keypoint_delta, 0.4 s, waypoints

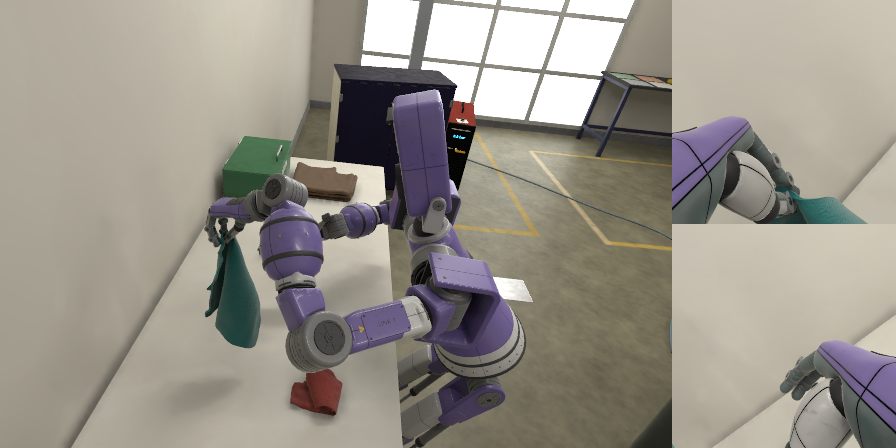R -123 790 1023, -51 34 -79, -84 0 54, 70, tips 15 4 124, 21 89 126, 4 90 125, -12 89 122. L -206 569 789, -27 96 6, 90 28 -33, 0, tips 14 -40 125, 22 -50 125, 2 -49 126, -13 -46 122. Base. Camera 991, 5 54 84, 100 -9 0

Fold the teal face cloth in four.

R500500500504500498496500502t500500500i500499500m500500500r500500500 L501501505496498509501497517t506463480i496523488m503511494r500499500 B500500500
